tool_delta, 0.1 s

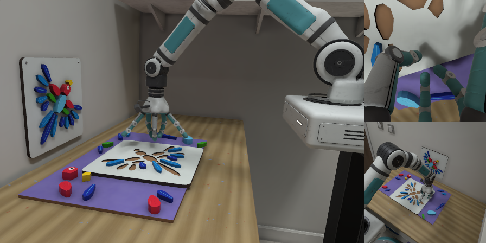R -88 291 992, 0 100 0, -3 0 100, 28, tips 0 -22 147, 111 -36 131, 13 18 147, -13 18 147, -112 -37 130. Base. Camera 350, 1 23 97, 100 -5 0

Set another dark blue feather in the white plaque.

R545528500500500546501t500500500i503499497m500500501r500500500l500500500 B500500500
